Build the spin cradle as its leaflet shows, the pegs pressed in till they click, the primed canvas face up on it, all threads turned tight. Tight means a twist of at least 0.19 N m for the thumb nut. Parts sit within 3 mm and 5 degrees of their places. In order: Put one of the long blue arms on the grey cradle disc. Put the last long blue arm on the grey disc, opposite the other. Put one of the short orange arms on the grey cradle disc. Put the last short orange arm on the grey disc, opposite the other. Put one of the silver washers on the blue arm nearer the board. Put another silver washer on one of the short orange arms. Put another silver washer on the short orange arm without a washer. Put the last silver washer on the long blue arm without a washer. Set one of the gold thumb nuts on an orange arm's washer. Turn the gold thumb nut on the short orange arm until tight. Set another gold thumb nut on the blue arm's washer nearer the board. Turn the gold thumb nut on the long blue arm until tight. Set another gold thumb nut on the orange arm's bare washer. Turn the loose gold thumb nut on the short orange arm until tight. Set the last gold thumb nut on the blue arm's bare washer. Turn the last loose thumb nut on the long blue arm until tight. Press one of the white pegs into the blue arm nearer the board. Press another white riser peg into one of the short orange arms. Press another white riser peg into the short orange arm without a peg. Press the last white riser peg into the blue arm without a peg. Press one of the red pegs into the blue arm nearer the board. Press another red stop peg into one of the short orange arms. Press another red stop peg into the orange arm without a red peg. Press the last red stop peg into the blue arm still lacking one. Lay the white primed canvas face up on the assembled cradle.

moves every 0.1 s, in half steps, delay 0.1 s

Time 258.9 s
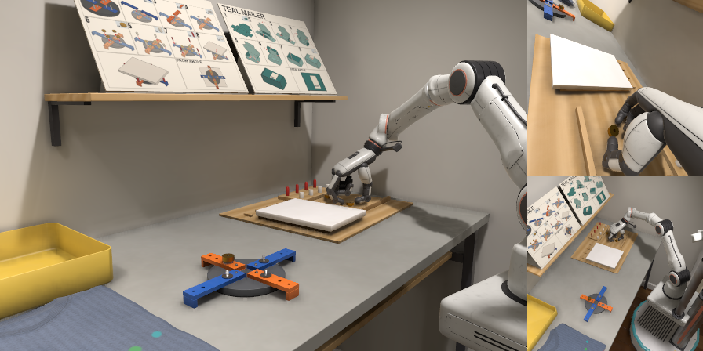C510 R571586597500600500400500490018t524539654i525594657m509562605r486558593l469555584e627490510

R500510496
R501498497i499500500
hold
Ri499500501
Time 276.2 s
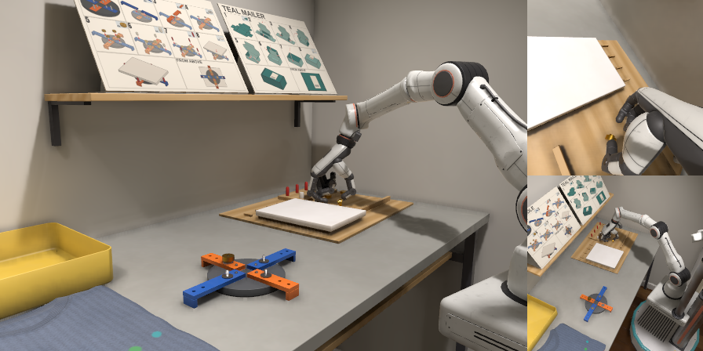C510 R560582597525597496405526517025t523534655i524599656m508561605r486557592l470556583e616490507

R509480505501486521500t501506499
R513494509502478532500t501511498i501493498m500500497r500500498l500500498
R516502510502478532500t500502500i500496500m500501500r500500501l500500501
R510502506499484525500t500504498i501494498m500500499r500500499l500500499
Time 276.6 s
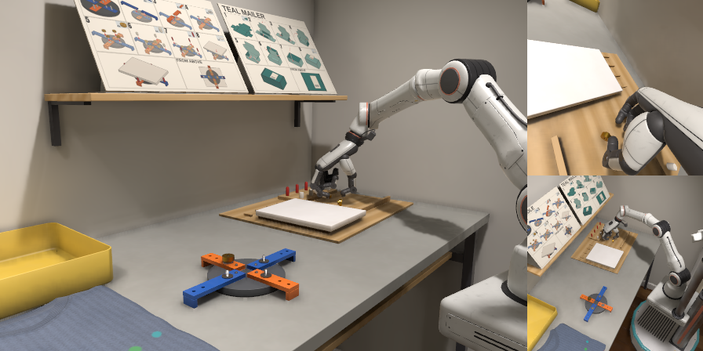C510 R560580599509600500401509505015t524542653i524594655m508561603r486557592l470556583e620489507

R505502502498492514500t500496501i500500501m500500502r500500502l500500501
Rt500502499i501495499m500500501r499500500l501500499
Rt500497502i500502502m500501502r500500501l501500501
Ri499502501
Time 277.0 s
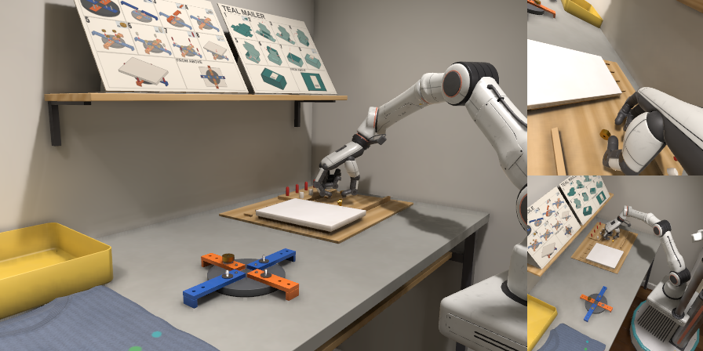C510 R561580600500600500400500499013t524542653i525591655m509561605r486557593l470555584e623490510

Rl500500501
Rt500499500
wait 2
R502486499500504500500t500499500i500501500
R504476498500512500500
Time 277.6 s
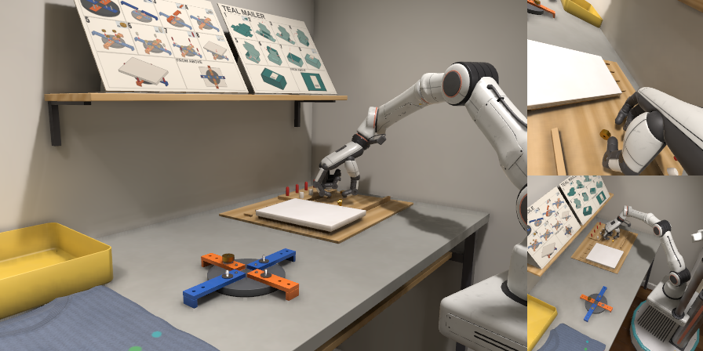C510 R561580600500600499400500500018t524539655i524594656m509562606r486557594l470555585e623490509

R505478496498528501500t500499500i500501500
R506488495496542500500
R509494496496550500500
R509496496496552502500
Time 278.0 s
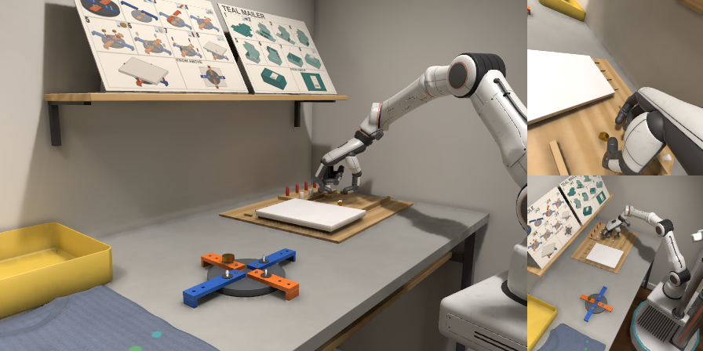C510 R562576599500600497403501524019t524538655i524595656m509562606r486557594l470555585e625483502

R508496494497554504500
R510496493499554503500
R510496493498554501500
R508496494496552502500
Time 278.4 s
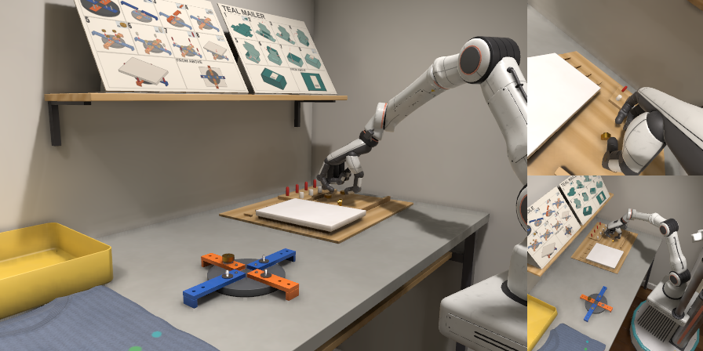C510 R564576598495600494421500561019t524538655i524595656m509562606r486557594l470555585e627476493

R509498496499552503500
R511498495499550503500
R510498493499546503500
R508498494500542500500
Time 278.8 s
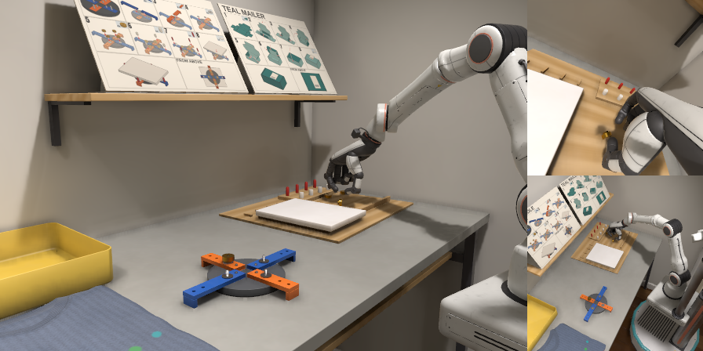C510 R565576598490599494451500587019t524538655i524595656m509562606r486557594l470555585e627472486

R506500495500538500500
R506500495501536502500
R505500493501536502500
R506498495501536502500
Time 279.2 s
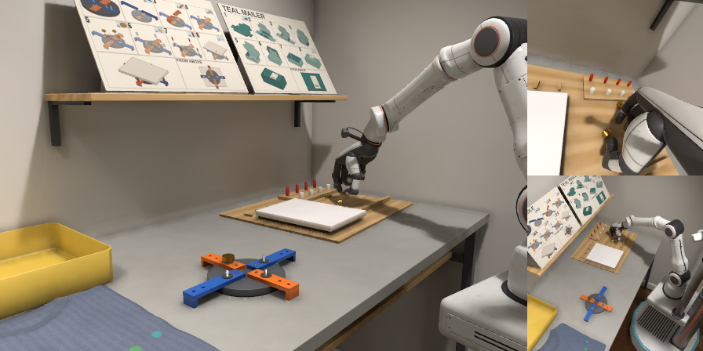C510 R566576597486599497479500598020t524538655i524595656m509562606r486557594l470555585e626470481

R506500495499538503500
R508502494498540501500
R506504495500532500500
R505510497502522499500
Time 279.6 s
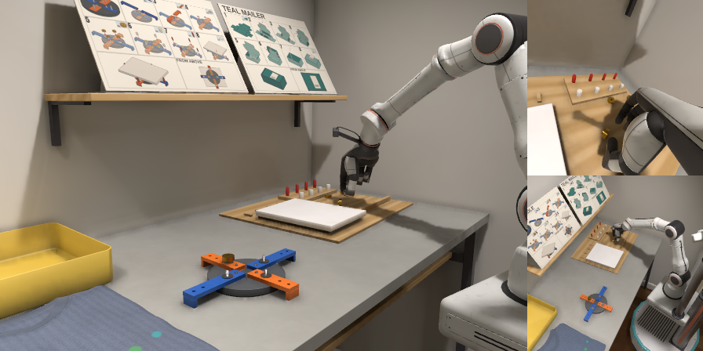C510 R567576596482598501507501600020t524538655i524595656m509562606r486557594l470555585e625469479

R504510498502512499500
R502504499
hold
hold
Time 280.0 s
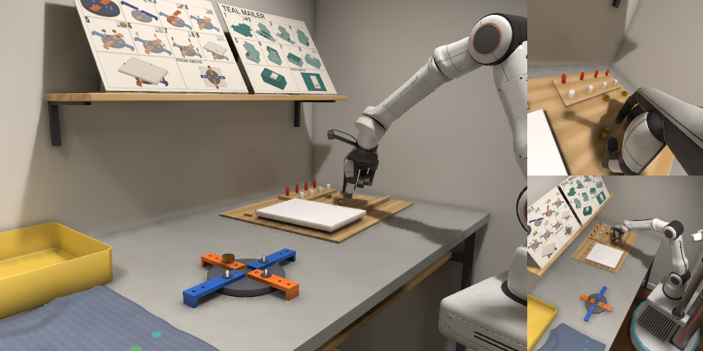C510 R568578596483598503515500599020t524538655i524595656m509562606r486557594l470555585e624470480

hold
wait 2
R492504502501500511500
R483512501502500519500
R485520501502500519500
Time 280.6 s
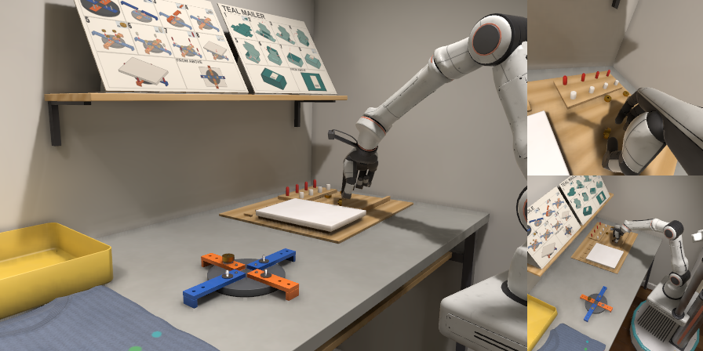C510 R566579596478597503515500599020t524538655i524595656m509562606r486557594l470555585e624470480

R491526500502500514500
R496526500502500508500
R499524498
R501512497
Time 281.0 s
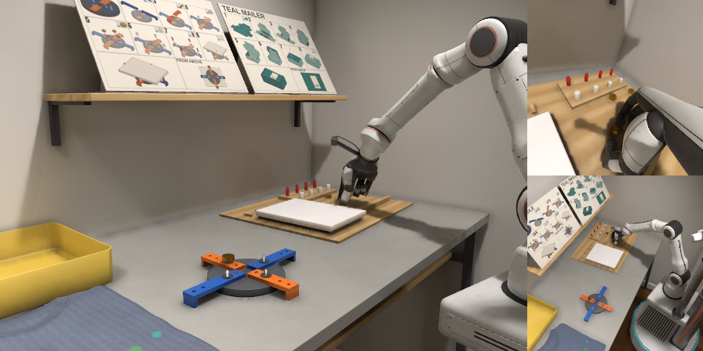C510 R563585597470595504515500599020t524538655i524595656m509562606r486557594l470555585e624471482

hold
R502498499
hold
hold
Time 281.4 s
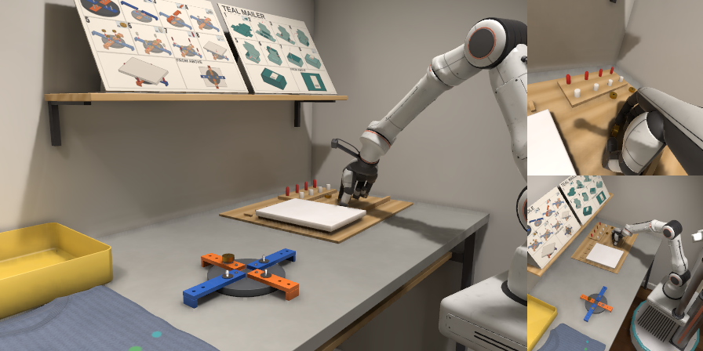C510 R563586597470595505515500599019t524538655i524595656m509562606r486557594l470555585e623471483

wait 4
R502498499
hold
hold
Rt500506500i500495500
hold
Ri500495500
Ri500495500
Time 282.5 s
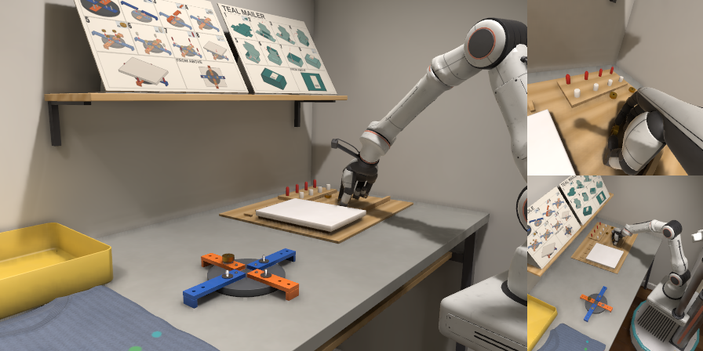C510 R563586597470595505515500599012t524544655i524591657m509562605r486557594l470555585e623471483

Ri501495500
Rt500501500i501495500
Rt500503500i500498500
Rt500501499i500498499l500500499
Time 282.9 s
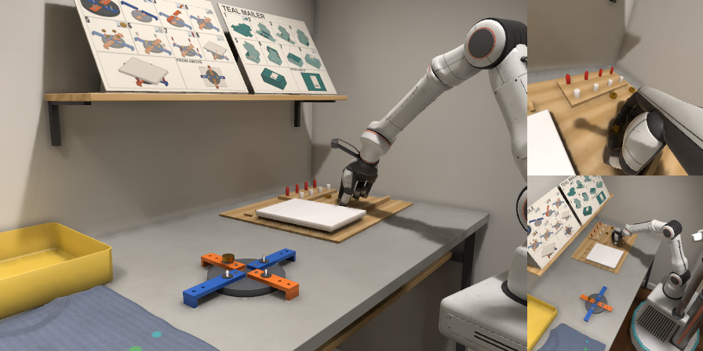C510 R563586597470595505515500599009t524544655i525587657m509562605r486557594l470555585e623471483

R500496500t501504498i501495497m500500496r500501497l500501497
R497490499498500492500t501507497i501492496r500500496l501501496
R497484499498500481500t501507497i501492496m500500495r500500496l501501496
R496482500496494469500t501509497i501492497m500500495r500500496l501501496
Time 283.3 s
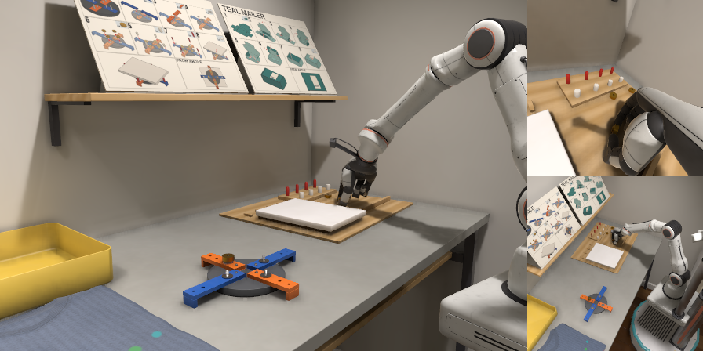C510 R563585597476597503515500599008t525545654i525586656m509562601r486557590l470556581e622471483

R498486501495490458500r500500496l501501497
R497488499496486451500m500500496r499501496l500501497
R497492499497486448500i502491496m500500496r499501496l500501497
R496496500498486450500
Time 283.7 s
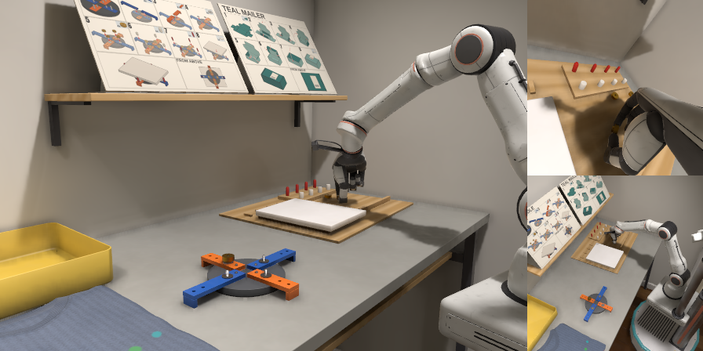C510 R565583597510599500506500600007t525546654i525586656m509562595r486558585l470558576e615475486

R496498500500486449500m500500496r500501496l500501497
R496502500501486446500m500500496l500501497
R495506498502486448500
R496508497503486450500m500502498r500502498
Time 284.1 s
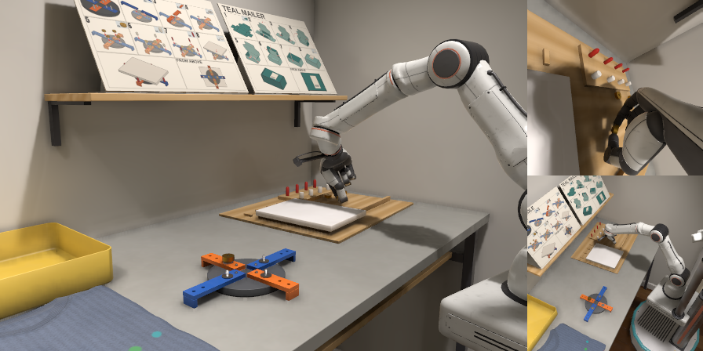C510 R565583597547588502496500600007t525546654i526586656m509562590r486559581l469559573e604483491

R499506498504488452500
R499506498503490461500
R500506500502492472500
R500502500502496486500
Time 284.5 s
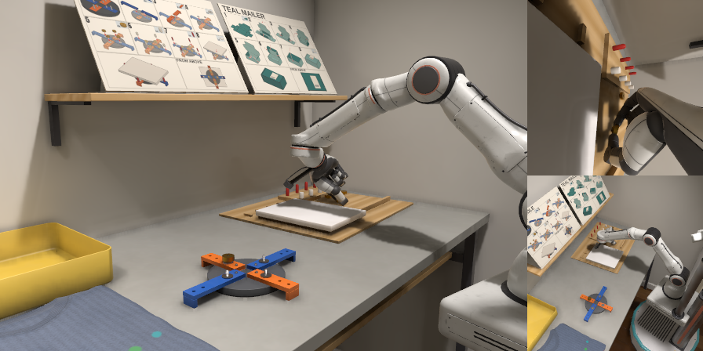C510 R566583597569572508489500599008t525546654i526586656m509564589r486560580l469559573e597489493

R502500499
hold
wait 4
R502500499
R504502498
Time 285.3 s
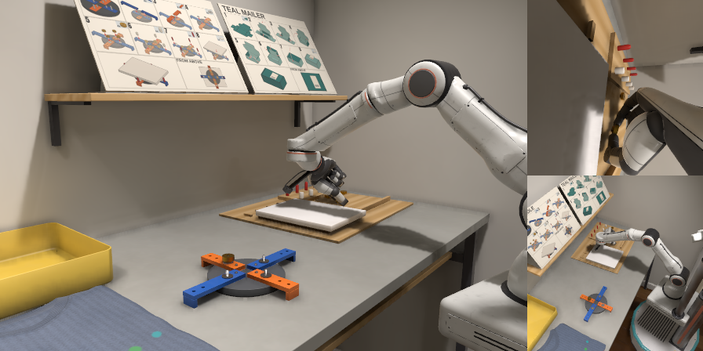C510 R566583597571570509488500599008t525546654i526586656m509564589r486560580l469559573e595491493

R504504498
R502506499
R502506499
R502498499
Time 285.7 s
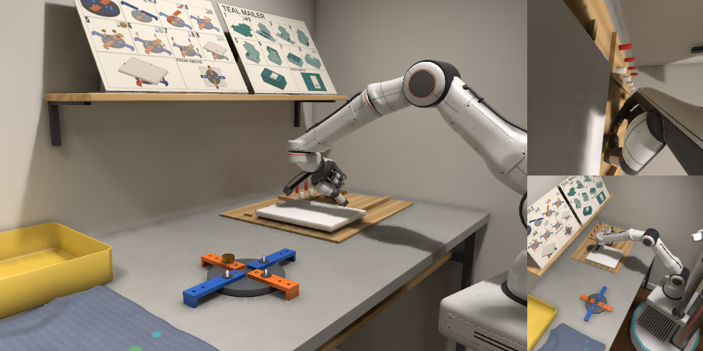C510 R566585597571570509488500599008t525546654i526585656m509564589r486560580l469559573e595491493

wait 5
Rt501507497i501493497r499501499
Rt500503499i500497499
Rt500499500i500500501r500499500
Ri500501500r501499500
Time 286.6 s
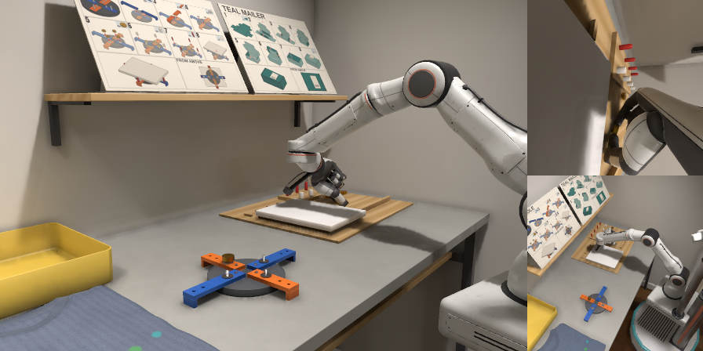C510 R566585597571570509488500599009t524545654i525586656m509564589r486561579l469559573e595491493

Rt500499500i500502500
Rt500498499i500502499
Rt500498500
Rt500499500i500501500
